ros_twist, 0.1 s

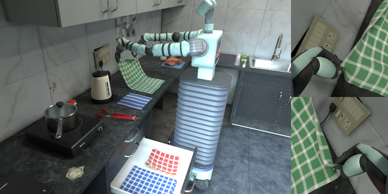R 683 -160 1031, 0 0 -100, 91 42 0, 0, tips 13 36 103, 17 47 105, 3 45 104. L 700 119 1052, 0 0 -100, -89 46 0, 0, tips 13 -42 101, 19 -44 105, 4 -40 102. Base. Camera -236 1621 1597, 37 -82 -45, -91 -42 2

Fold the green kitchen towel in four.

right_twist: {linear: {x: 0.000, y: 0.000, z: 0.000}, angular: {x: 0.00, y: 0.00, z: 0.00}}
right_gripper: {position: 0.000}
right_thumb: {thumb_x: 0.000, thumb_y: 0.000, thumb_z: 0.000}
right_index: {index_x: 0.000, index_y: 0.000, index_z: 0.000}
right_middle: {middle_x: 0.000, middle_y: 0.000, middle_z: 0.000}
left_twist: {linear: {x: 0.000, y: 0.000, z: 0.000}, angular: {x: 0.00, y: 0.00, z: 0.00}}
left_gripper: {position: 0.000}
left_thumb: {thumb_x: 0.000, thumb_y: 0.000, thumb_z: 0.000}
left_index: {index_x: 0.000, index_y: 0.000, index_z: 0.000}
left_middle: {middle_x: 0.000, middle_y: 0.000, middle_z: 0.000}
cmd_vel: {linear: {x: 0.000, y: 0.000}, angular: {z: 0.00}}
